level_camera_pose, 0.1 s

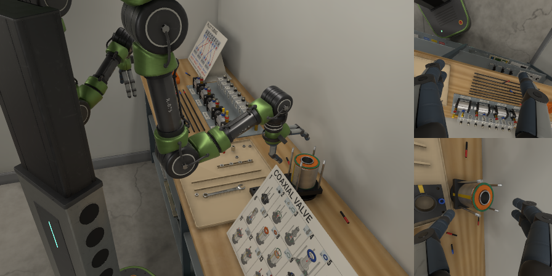R 300 698 998, 60 73 33, 68 -68 26, 104, tips 0 -61 145, 12 60 146, -12 60 147. L -339 644 1368, 0 100 0, -46 0 89, 126, tips 0 75 145, 12 -74 147, -12 -74 147. Base. Camera 1780, 0 55 83, 100 -1 0
R575674500560573533568432526104t500500500i500500500m500500500 L415661592500600500454500589126t500500500i500500500m500500500 B500500500

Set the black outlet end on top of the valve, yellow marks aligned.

R570676498557576532546438564104
